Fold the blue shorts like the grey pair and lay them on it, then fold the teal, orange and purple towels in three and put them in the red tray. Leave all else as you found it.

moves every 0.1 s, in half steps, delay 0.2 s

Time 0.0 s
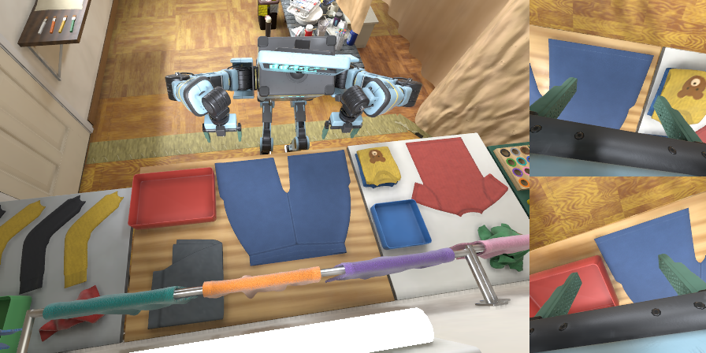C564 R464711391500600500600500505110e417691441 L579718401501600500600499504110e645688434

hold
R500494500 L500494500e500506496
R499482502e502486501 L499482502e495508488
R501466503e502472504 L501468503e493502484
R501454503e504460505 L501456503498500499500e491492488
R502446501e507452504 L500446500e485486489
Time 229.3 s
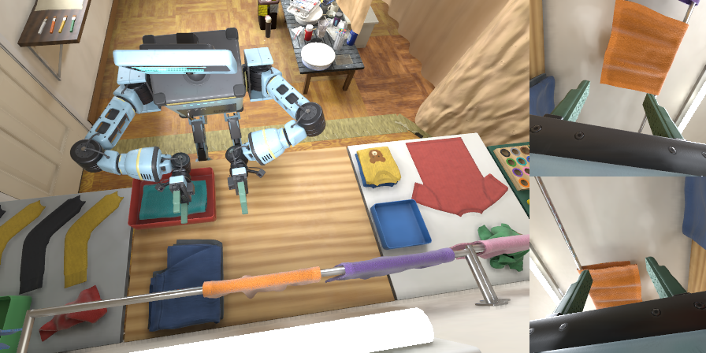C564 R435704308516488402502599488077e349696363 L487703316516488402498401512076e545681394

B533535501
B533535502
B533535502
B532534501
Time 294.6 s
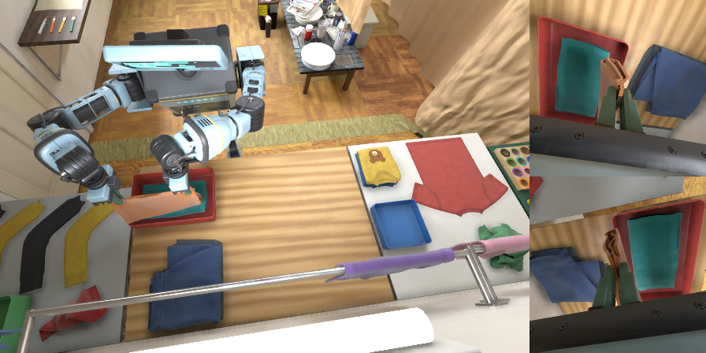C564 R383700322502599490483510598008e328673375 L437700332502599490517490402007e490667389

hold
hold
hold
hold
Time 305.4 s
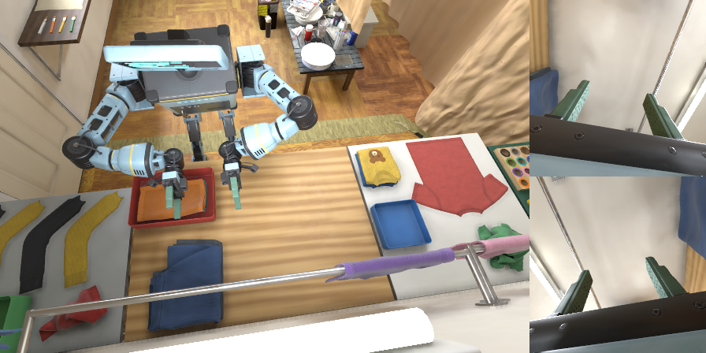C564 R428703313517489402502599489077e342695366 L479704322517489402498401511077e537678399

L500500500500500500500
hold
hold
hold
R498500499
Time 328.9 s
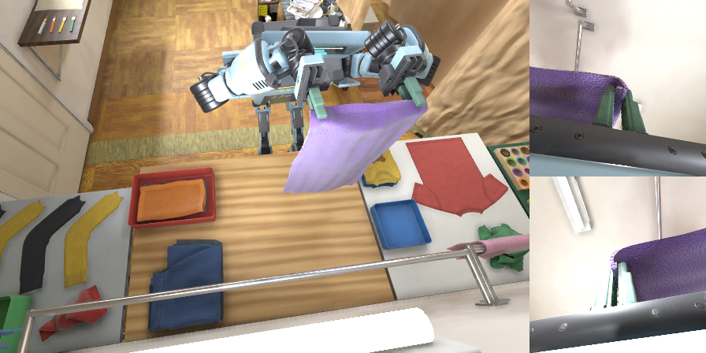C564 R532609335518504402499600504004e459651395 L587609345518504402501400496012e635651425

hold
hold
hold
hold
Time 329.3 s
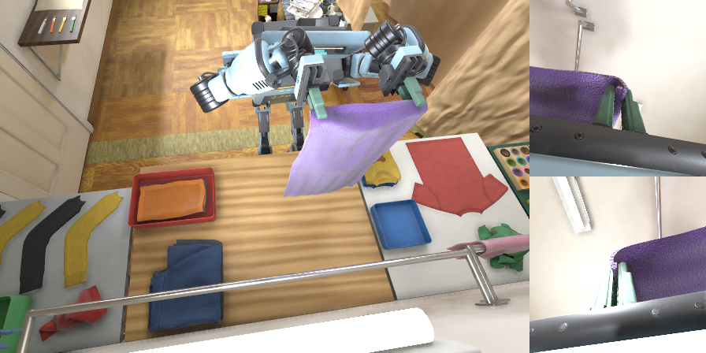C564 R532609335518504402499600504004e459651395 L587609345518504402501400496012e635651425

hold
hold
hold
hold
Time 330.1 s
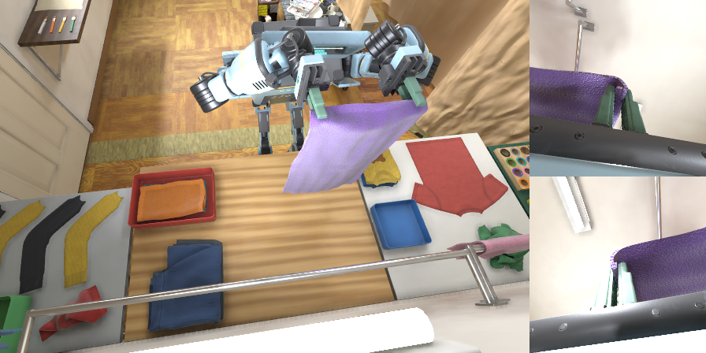C564 R532609335518504402499600504004e459651395 L587609345518504402501400496012e635651425

hold
hold
hold
hold
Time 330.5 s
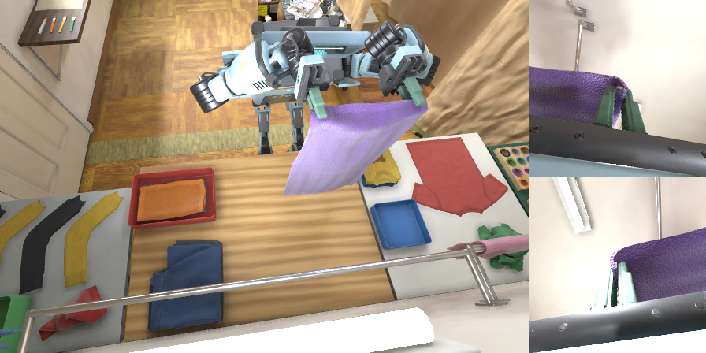C564 R532609335518504402499600504004e459651395 L587609345518504402501400496012e635651425

hold
hold
hold
hold
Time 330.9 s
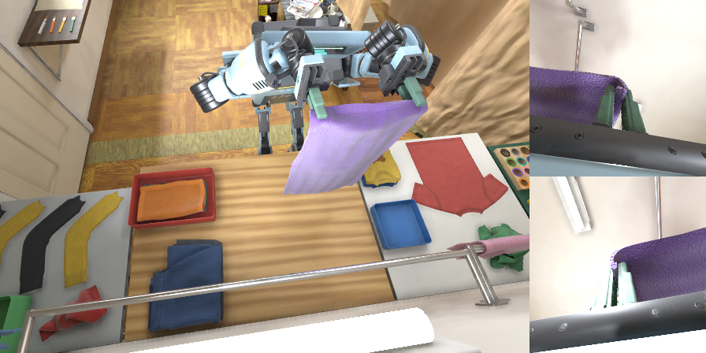C564 R532609335518504402499600504004e459651395 L587609345518504402501400496012e635651425

hold
hold
R500502496 L500502496
R502506489 L503506490
R502510485 L503510486
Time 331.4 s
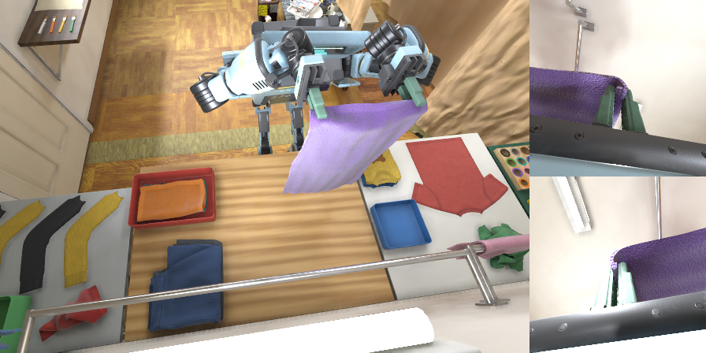C564 R532609335518504402499600504004e459651395 L587609345518504402501400496012e635651425

R503512483 L504510484
R502514480 L504512481
R503516479 L503516479
R503518474502500501500 L505518475502500501500
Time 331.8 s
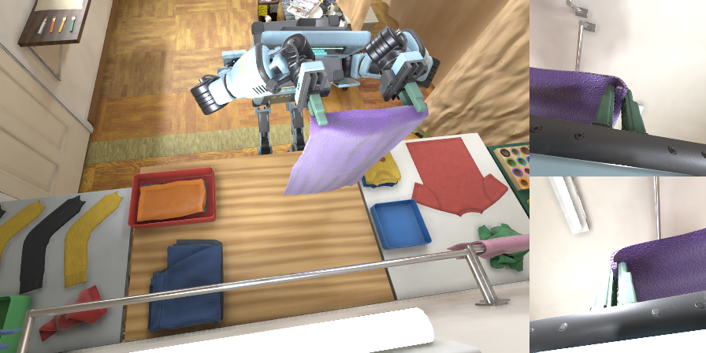C564 R533611332518504402499600504004e459652394 L588611342518504402501400496012e636653424

R504522472 L507520472
R505524471503500499500 L507522472502500501500
R505528468503500499500 L506526469503500499500
R504530465504500500500 L507530467503500499500
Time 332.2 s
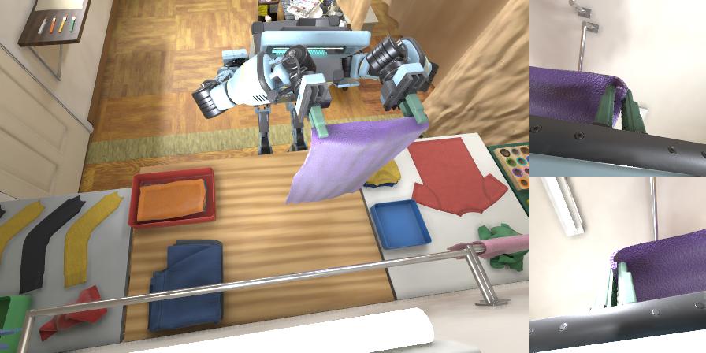C564 R533616326518505402499600504004e460655392 L589615336518505402501400495012e635655422

R504534465 L507534465503500502500
R507538465504500500500 L508538466503498502500
R505542464504500500500 L507540465504500500500
R505544464506500501500 L508544463504500500500
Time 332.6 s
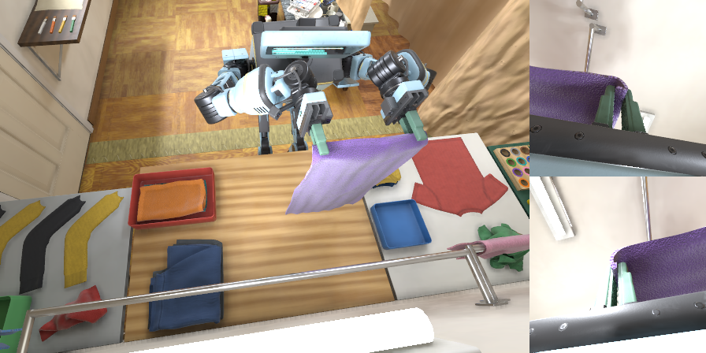C564 R535623319518507402499600507004e461658390 L590622329518507402502400493012e635659420

R505546464506500501500e502518492 L508546463504500500500e500516493
R508550463506500501500e504516493 L507550465506500501500
R506554462506500501500 L508552466508500502500
R507556465508500502500 L507556465508500502500
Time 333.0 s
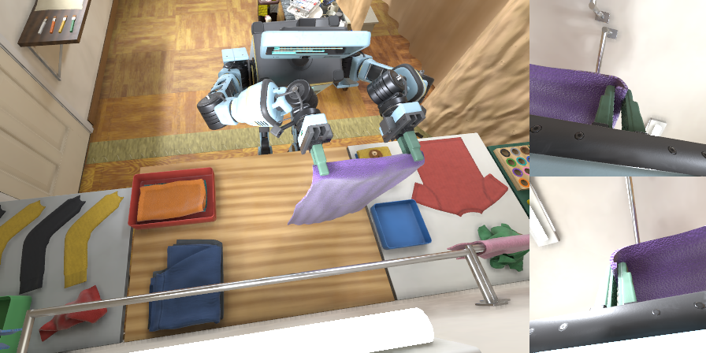C564 R536632311518511402498599511004e462663388 L592632321518511402502401489012e635663417

R506560466511500502500 L506560466509500501500
R505558475511500502500 L505558475509500501500
R503556488510500503500 L503556486511500502500
R498556508508500502500 L499554509510500503500
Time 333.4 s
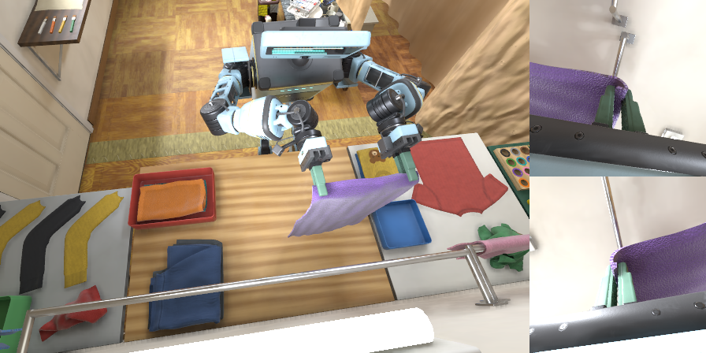C564 R537645304518518403497598517004e464668385 L593644314518517403503402483012e634668415

R493552528509500501500 L495550529508500502500
R491538543511500502500 L493538544509500501500
R491522552512500503500e474496506 L491524552512500503500
R489516559514500503500e477488508 L488514560514500503500
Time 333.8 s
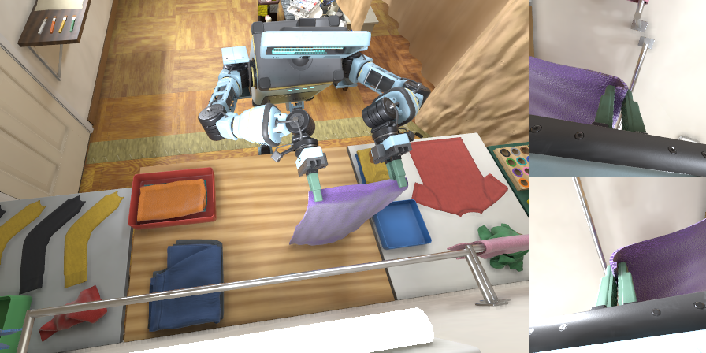C564 R537656307517524404496597523004e461673384 L593655317517524404504403477012e637673414

R489514563517500503500e479488509 L489512563515500502500e515486513
R488514565517500503500 L489514563517500503500e513484514
R487516562517500503500 L490516561517500503500
R489524559519500504500 L488524560517500503500
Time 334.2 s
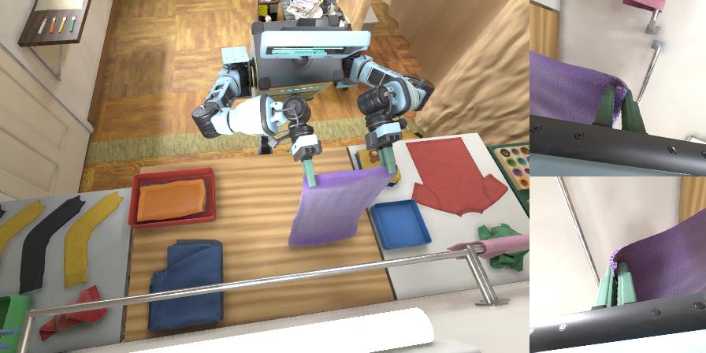C564 R534659319517534407494594533004e456672385 L590658330517533407506406467012e641672417

R490526554519500504500 L488528558519498504500
R490532554520500505500 L489532556520498505500
R490536550519500504500 L492532551519500504500
R494524531512500503500 L495522532512500503500
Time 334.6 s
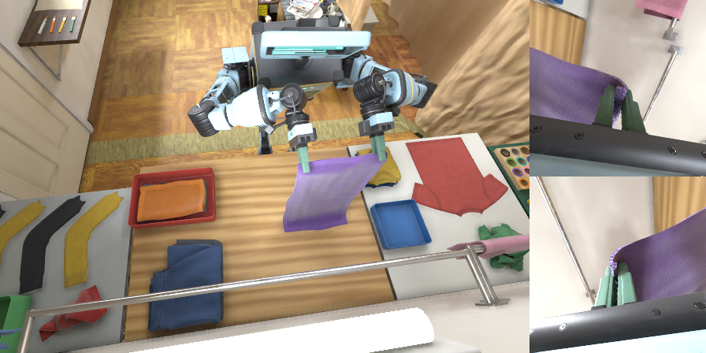C564 R532665332516546412491589545004e453671386 L588664343516546413509411455012e643671419

hold
hold
hold
hold
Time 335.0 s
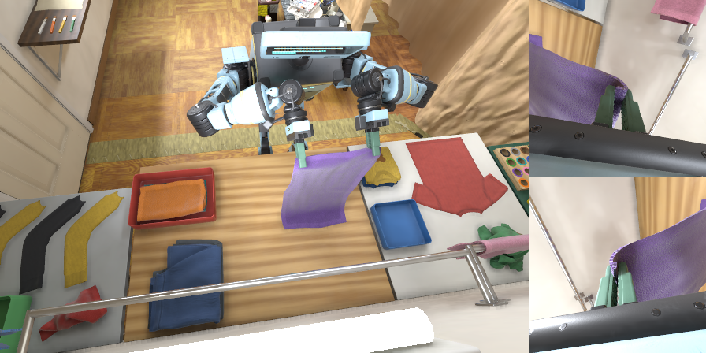C564 R531668338515552416490585551004e452672386 L587667348515552416510415449012e644671420

hold
R502500501
hold
R502500501
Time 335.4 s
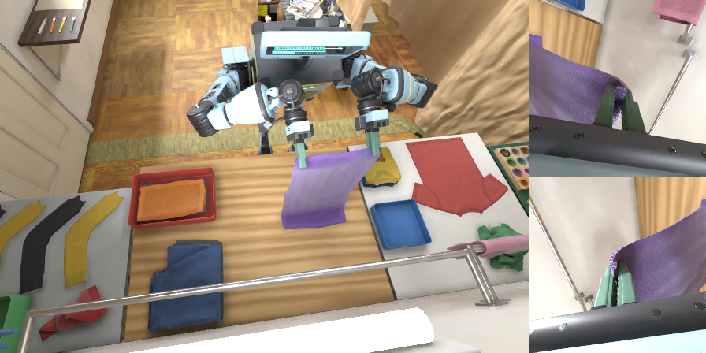C564 R531668338515552416490585551004e452672386 L587667348515552416510415449012e644671420

hold
hold
hold
hold
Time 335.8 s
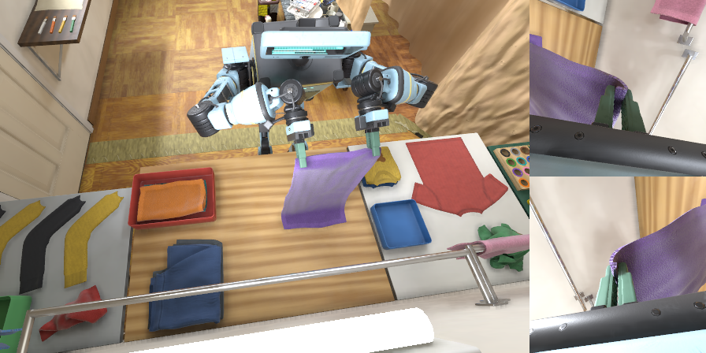C564 R531668338515552416490585551004e452672386 L587667348516552416510415449012e644671420

hold
hold
hold
R497518521511500502500 L496518523509500501500
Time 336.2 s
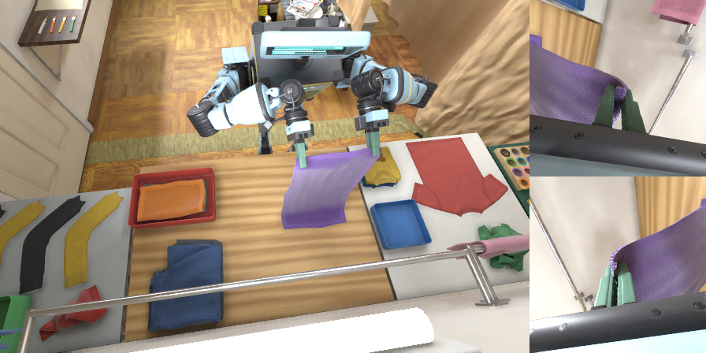C564 R531668338515552416490585551004e452672386 L587667348515552416510415449012e644671420

R492534542520500502500 L490534545517500503500
R489540551521500503500e492502502 L490540554521500503500e509494508
R490542550520500505500e492498502 L491542552523500504500e512482516
R491544548520500505500e489488507 L493544549521500503500e513482517
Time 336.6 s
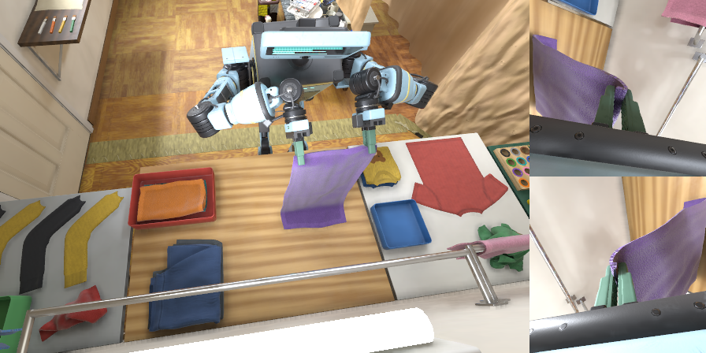C564 R530673343515559421489581558004e452672386 L586672354515559420511419442012e644672420

R494546547523500504500e483476513 L492546546520500505500e512482516
R492546546523500504500e483476513 L490546545522500506500e509490512
R490548545523500504500e490494506 L491548548523500504500e507502504
R491550543523500504500e493502500 L492550546523500504500e507498508
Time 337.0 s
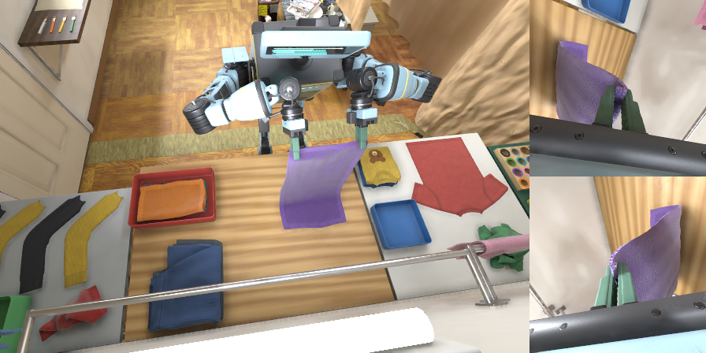C564 R528682354513571431487571570004e449670388 L584681365513570430513429431012e647668423

R493550544523500504500e490494506 L491550543521500503500e508494509
R492550546523500504500e491496504 L490552545523500504500e507504504
R490548545523500504500 L492550546523500504500
R491550543525500505500 L492550546523500504500
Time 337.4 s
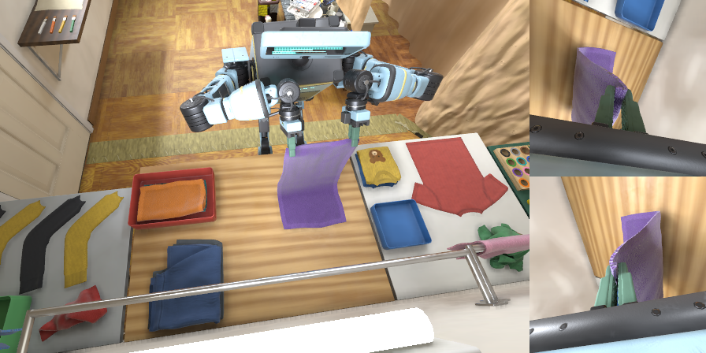C564 R526693364511581443485558580004e446669389 L582692375511581443515442420012e648668425

R492550546525500505500 L492550546525500505500
R493546549525500505500 L491546548525500505500e508498507
R492546551525500505500 L490544550525500505500e508492509
R492544551528500504500 L489542551525500505500e507502504
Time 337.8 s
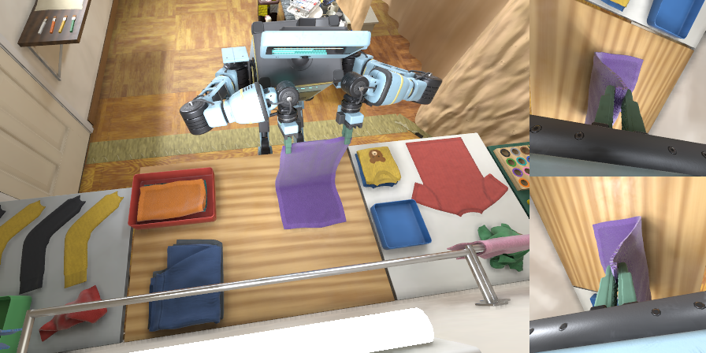C564 R524704374508590458483543589004e446671388 L580703385508590458517457411012e649671424

R490544550528500504500 L489546551527500506500
R490544550528500504500 L491544552529500505500
R491544552529500505500 L491542552529500505500
R491540552529500505500 L492538551528500504500
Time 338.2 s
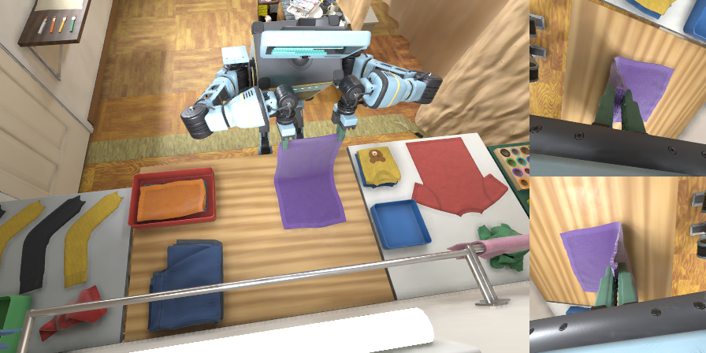C564 R522713384505597476482525595004e445676387 L578713396504597476518475405011e650672425

R492536551527500506500 L491538548527500506500
R491532548525500505500e497516498 L491534548525500505500
R493530544523500504500 L492530546523500504500
R492526542523500504500 L492526542521500503500
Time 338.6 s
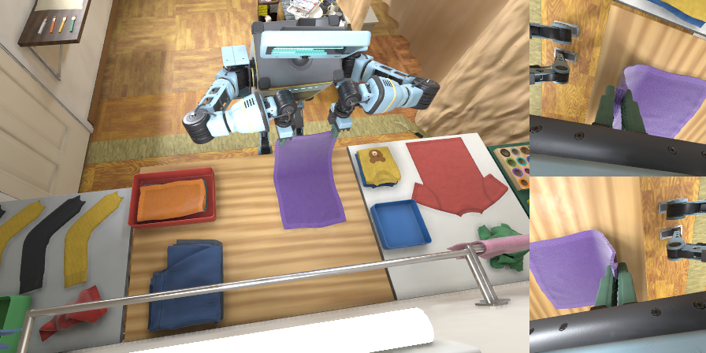C564 R520721395501600495482505598004e445682386 L576721407500600496518496402011e651677423

R493524540521500503500 L492524537519500504500
R493520535519500504500 L493522535519500504500
R493518533517500503500 L494518534517500503500e503512499
R494516531515500502500 L495516529514500503500e501508498
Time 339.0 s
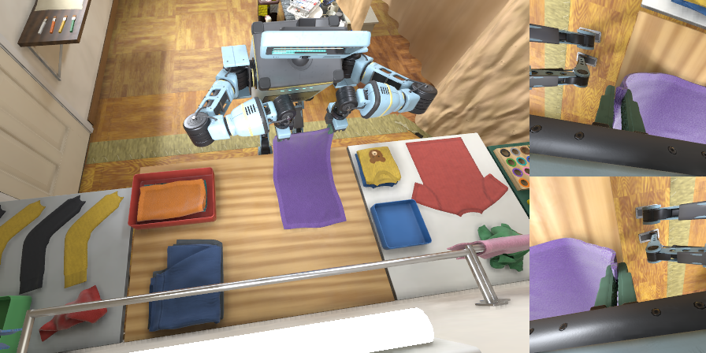C564 R519727404498599511482489598004e445685385 L574727416498599511518511402011e651682422

R494514527514500503500 L494514527512500503500
R496512523512500503500 L496512523512500503500
R498510520511500502500 L495510520511500502500
R497508517508500502500 L497510517508500502500
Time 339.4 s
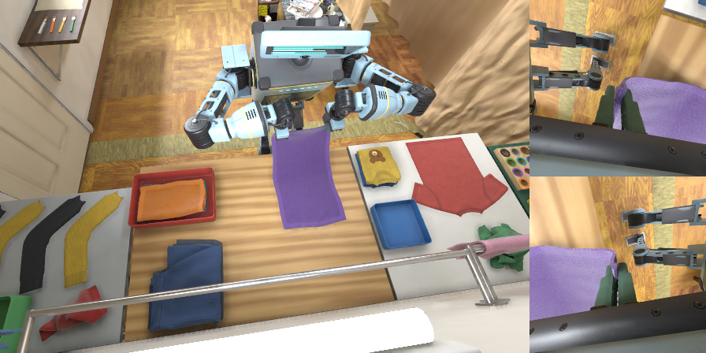C564 R518730411496598522482478596004e445689385 L573730422496598521518522404011e652685422

R497506512506500501500 L497508512506500501500
L499504506
R499500502 L499500502
hold
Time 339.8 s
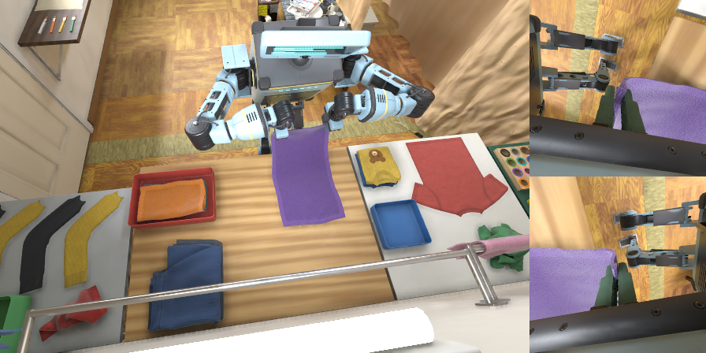C564 R517732414495596527482473595004e445691385 L573732425495596527518528406011e652687422

hold
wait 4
R494498503506500501500 L496500502504500500500
R488498505511500502500 L493500505508500502500
R484498504512500503500 L488502505511500502500
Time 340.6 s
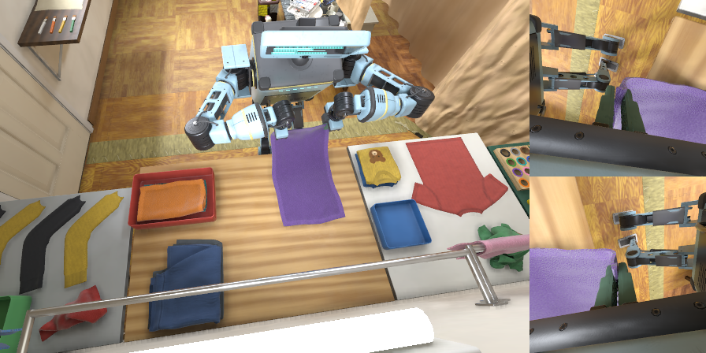C564 R517732414495596527482472594004e445691385 L573732425495596527518528406011e652687422

R485498503511500502500 L487502502511500502500
R488502493504500500500 L491506495504500500500
R491508483496500500500 L497510485496500500500
R497516468488500500500 L501516466488500497495
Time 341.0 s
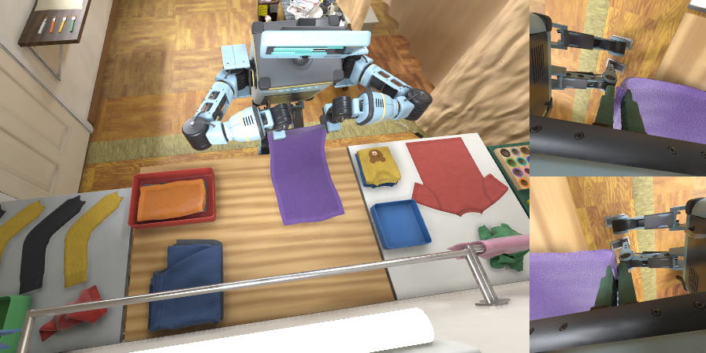C564 R514731415494594534483465592004e442693386 L570732426494594535517535408011e650689420

R500524456485500498500 L505518452483500497495
R504526449486500497500 L508520447485500498500
R506522450488500497500e496502502 L509518445489500498500e498500496
R507516451 L508514449494500499500
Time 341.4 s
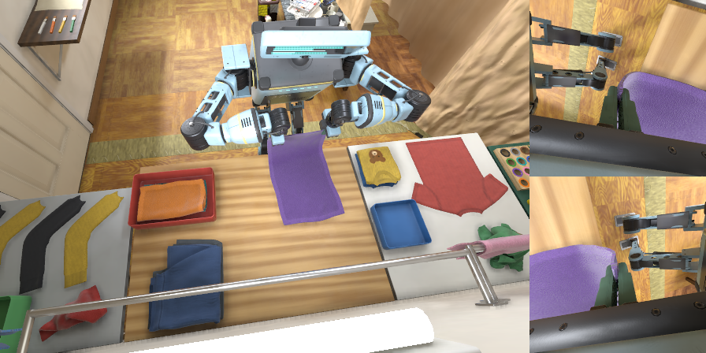C564 R513735407495596527482473595004e440694387 L571735418495596526518526405004e649689419

R508510454 L508508454498500499490
R507508456502500501500 L509508457
R507506456504500500500 L510506455502500501500
R508506458504500500500 L509506457503500502500
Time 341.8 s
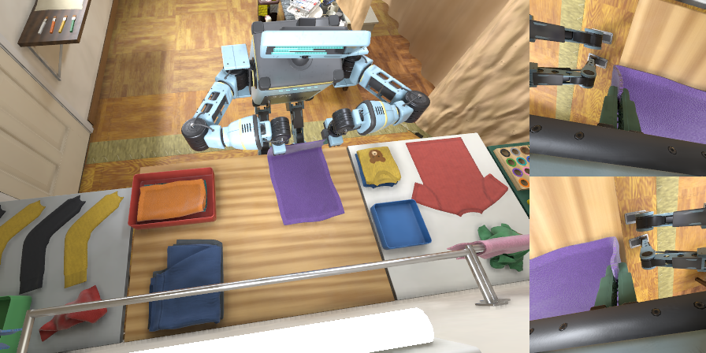C564 R515739397495597523482476596004e440695387 L572738407496597523518524405004e648690419

R508508458504500500500 L508508458506500501500
R507512460506500501500 L507512460506500501500
R505516464508500502500 L508516463506500501500
R506522466508500502500 L508522466509500501500
